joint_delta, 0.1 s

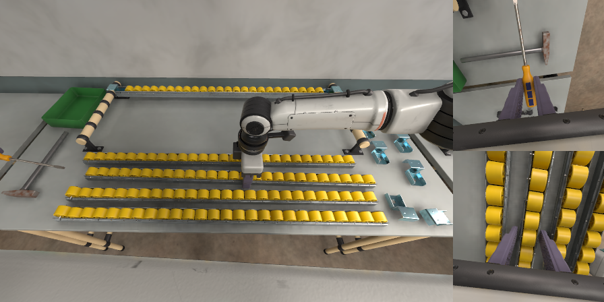R joints 84 20 -103 99 81 -76 -10, 408 -45 18, 0 -1 -100, -100 -2 0, 47. L joints 84 87 -87 93 66 -90 98, 380 648 134, -2 41 -91, -100 -4 0, 22. Torso joints 386. Base. Head 3 54. Camera 143 4 525, 58 3 -81, 5 -100 0

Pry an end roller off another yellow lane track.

R500500500501500500501460 L500500500501500500500479 B500500500 E501500
